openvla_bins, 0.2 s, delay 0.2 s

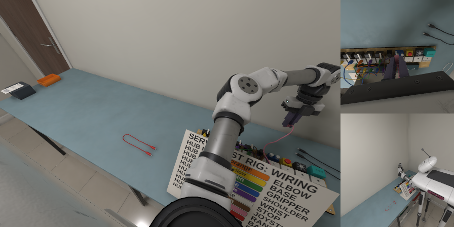R 520 46 587, -4 80 60, 97 17 -17, 10. Base. Camera 643, 0 -71 -71

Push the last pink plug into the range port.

128 128 127 127 128 128 0 128 128 128
